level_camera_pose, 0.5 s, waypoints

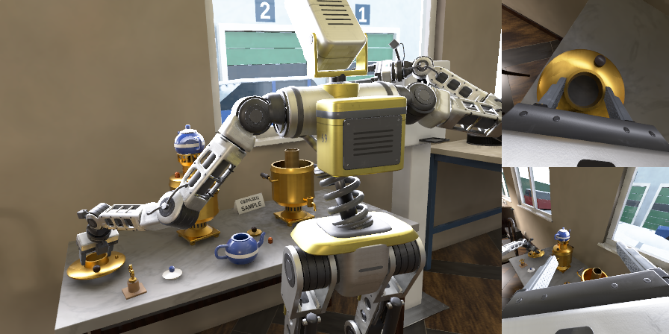R 347 -21 1190, -91 7 42, 37 -37 85, 110. L -535 503 1020, -39 81 43, 75 0 67, 70. Base. Camera 565, -1 22 98, 100 6 0
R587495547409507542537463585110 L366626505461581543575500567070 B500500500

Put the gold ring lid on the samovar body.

L397590509480581555594501533060
